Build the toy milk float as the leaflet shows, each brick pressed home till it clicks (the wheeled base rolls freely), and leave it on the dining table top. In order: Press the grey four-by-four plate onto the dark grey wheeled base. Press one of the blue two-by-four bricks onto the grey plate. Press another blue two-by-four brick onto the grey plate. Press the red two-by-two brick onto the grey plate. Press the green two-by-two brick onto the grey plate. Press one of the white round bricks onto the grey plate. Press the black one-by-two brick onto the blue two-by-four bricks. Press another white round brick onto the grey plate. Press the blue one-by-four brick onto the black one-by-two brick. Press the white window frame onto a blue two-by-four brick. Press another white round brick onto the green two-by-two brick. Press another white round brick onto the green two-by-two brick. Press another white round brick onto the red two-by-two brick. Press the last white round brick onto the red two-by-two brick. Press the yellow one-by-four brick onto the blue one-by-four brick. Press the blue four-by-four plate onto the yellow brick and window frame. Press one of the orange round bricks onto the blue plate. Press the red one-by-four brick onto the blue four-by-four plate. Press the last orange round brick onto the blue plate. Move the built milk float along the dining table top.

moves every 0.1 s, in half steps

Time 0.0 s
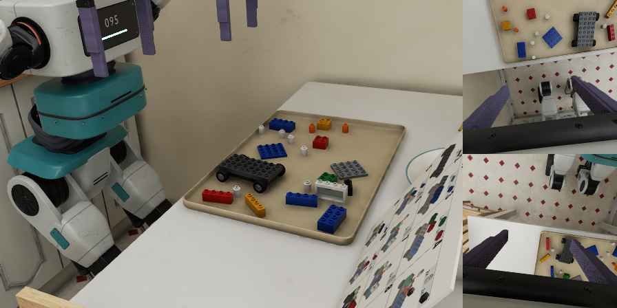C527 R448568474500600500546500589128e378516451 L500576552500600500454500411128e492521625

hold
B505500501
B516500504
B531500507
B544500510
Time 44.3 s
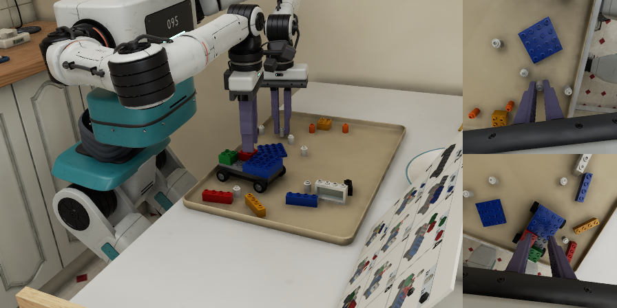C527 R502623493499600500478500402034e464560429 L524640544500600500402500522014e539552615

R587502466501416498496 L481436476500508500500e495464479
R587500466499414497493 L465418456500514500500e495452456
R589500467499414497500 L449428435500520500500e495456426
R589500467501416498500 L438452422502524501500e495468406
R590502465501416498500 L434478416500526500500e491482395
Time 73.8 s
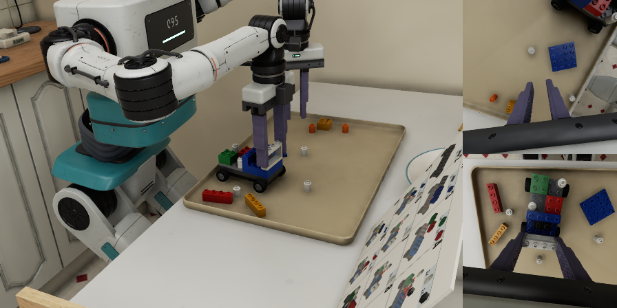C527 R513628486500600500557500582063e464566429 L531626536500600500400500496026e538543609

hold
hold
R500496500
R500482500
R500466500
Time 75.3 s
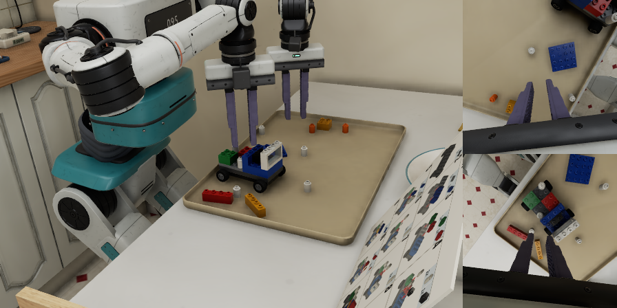C527 R499616480500600500600500509026e453559422 L531626535500600500400500496026e538543609

R470520488500556500500e471498486
R478542490500536500500
R489558494502518501500
R496566498
R499552502
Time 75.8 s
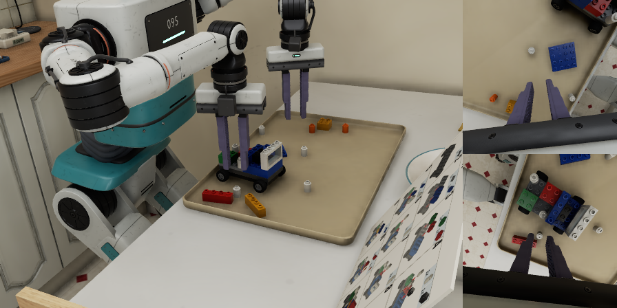C527 R494629478500600500598500478026e447564419 L532626535500600500400500496026e538543609

R501532503
R500514500
hold
hold
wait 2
R501528498
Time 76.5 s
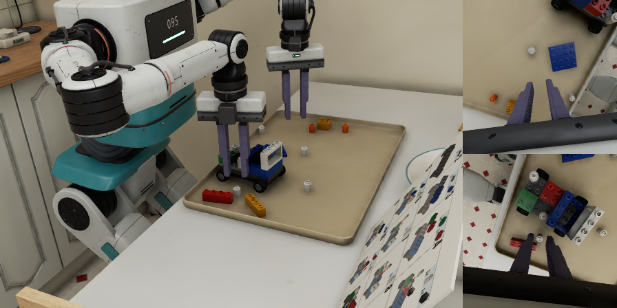C527 R494632478500600500598500479026e447566419 L531626535500600500400500496026e538543609

R500554496
R500548496
R501526498
R500510500
hold
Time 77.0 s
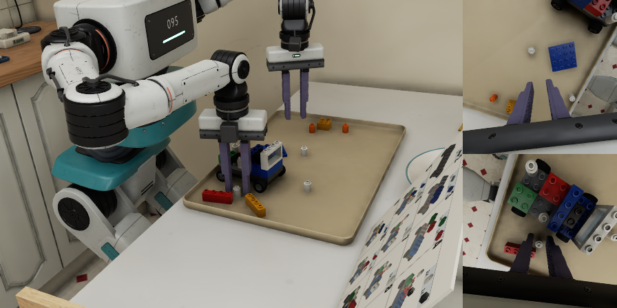C527 R495641477500600500598500479026e447570419 L531626535500600500400500496026e538543609

hold
R500500500500500500474
hold
hold
hold
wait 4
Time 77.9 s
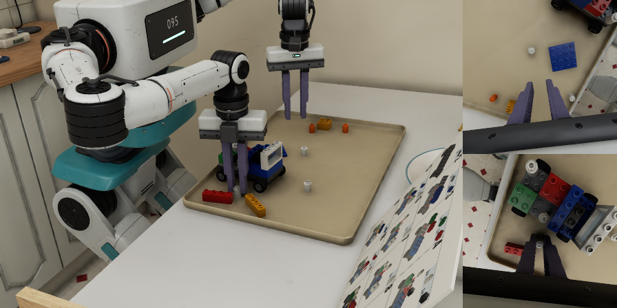C527 R494641477500600500598500479014e447570419 L531626535500600500400500496026e538543609

R500484500 L503502495
R500462500 L502504488
R500434500 L504508477
R498416504e506454506 L507512467
R496416516499502502500 L509514459
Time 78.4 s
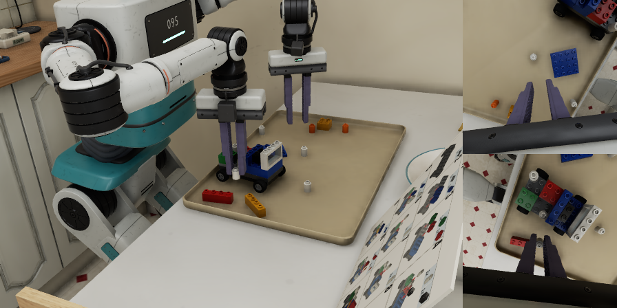C527 R494628478501600500598500479014e447564419 L533628531500600500400500496026e539545604

R491430529499506502500 L508514456
R485460549499510502500 L507514458
R479490564500512500500 L507514463
R479514568500512500500 L505510473
R480526562502510501500 L503506486
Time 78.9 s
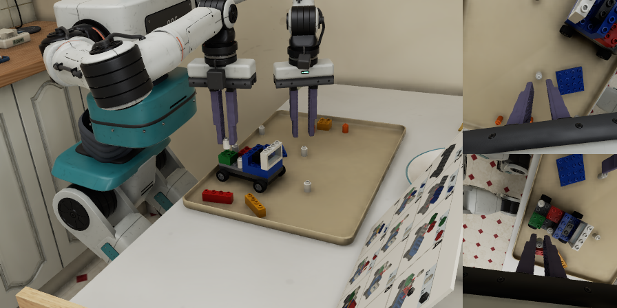C527 R490619492500600499595500470014e457558425 L534632520500600500400500496026e539548593

R484530546502508501500 L501504494
R491526529
R497514514
hold
hold
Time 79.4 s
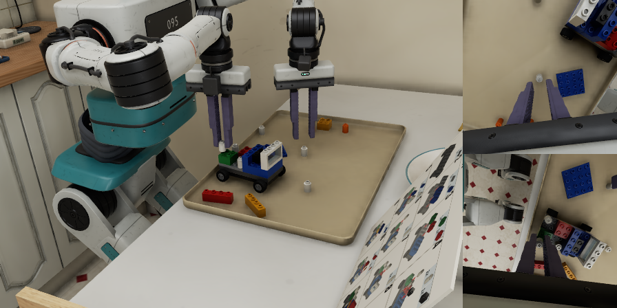C527 R488625499500600500594500466014e462560428 L534632519500600500400500496026e539548592

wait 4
R500502500
R500504500
R500506500
R500506500
R500506500
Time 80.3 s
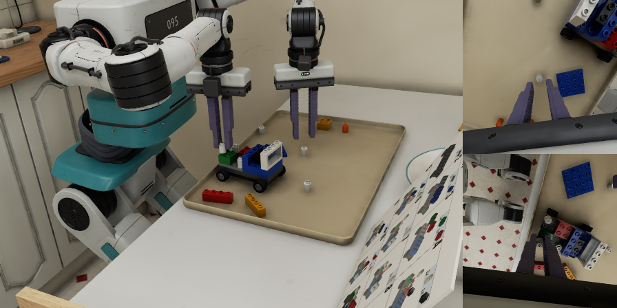C527 R488626499500600500594500466014e462560428 L535632519500600500400500496026e539548593

R500506500
hold
R499502502
hold
hold
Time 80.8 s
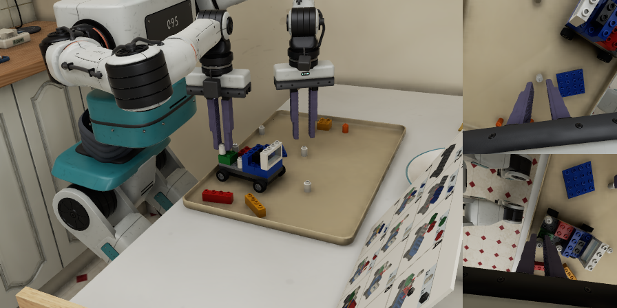C527 R488626499500600500594500466014e463561428 L534632519500600500400500496026e539548593

hold
R500506500
R500510500
hold
hold
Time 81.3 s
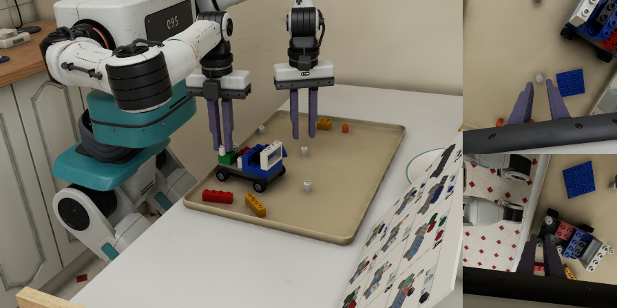C527 R488627499500600500594500466014e463561428 L534632519500600500400500496026e539548593

hold
R502502501 L500528500e501506494
L500554500e504516493
R502500501 L500546500
R500500500 L500524500
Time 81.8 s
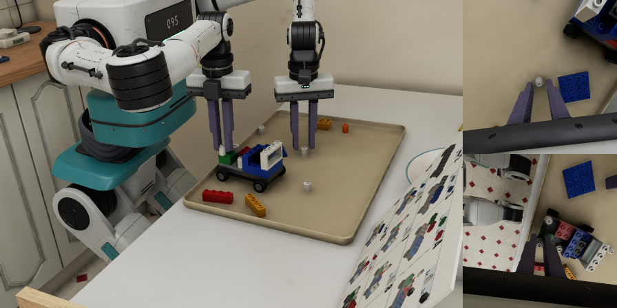C527 R488627499500600500594500466014e463561428 L534640519500600500400500496026e540551591

L500510500
hold
hold
R500500500500502500510 L500500500500500500474
hold
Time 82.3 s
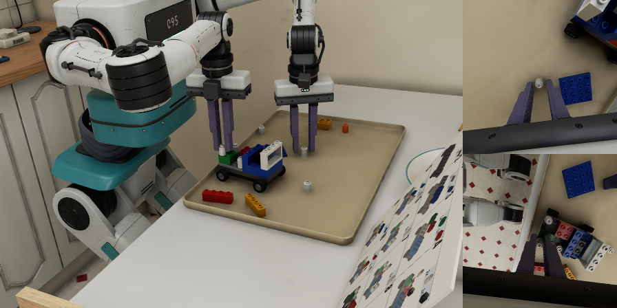C527 R488627499500600500594500466014e463561428 L534642519500600500400500496026e540551591

hold
hold
hold
hold
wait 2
R500484500
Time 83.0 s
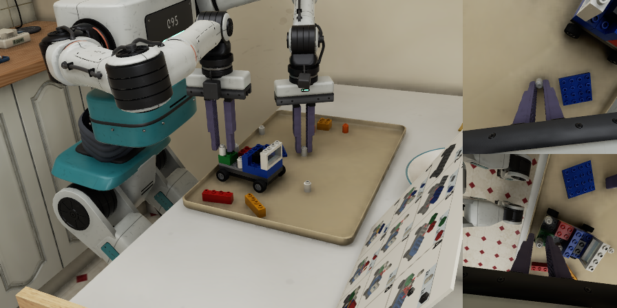C527 R488627499500600500594500466024e463561428 L534642519500600500400500496014e540551591

R501464498
R505450491
R512448479
R524466456
R539488433
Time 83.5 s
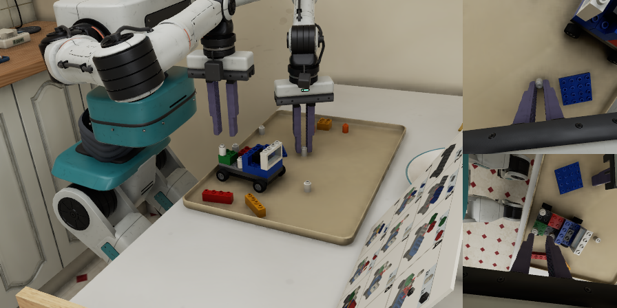C527 R491616494500600500594500466024e459556426 L534642520500600500400500496014e540551591

R547500419e456506471
R549502415 L500498500
R549500415 L496482500
R548506412 L489464496500504500500
R547530414 L465436485500510500500
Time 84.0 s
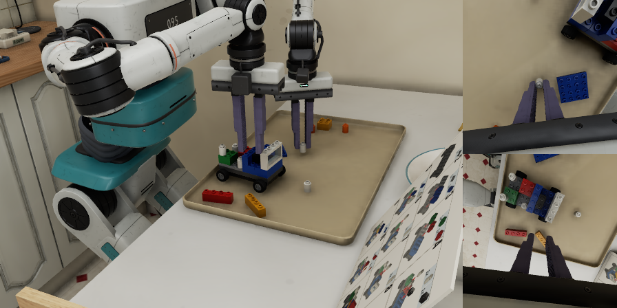C527 R504616470499600500594501466024e449559420 L533637519500600500400500497014e540549591

R547554419 L437416474500516500500
R535550437 L417412468500520500500e477448462
R523532458 L409422466502524501500
R513516480 L407454465502524501500
L407488462502524501500
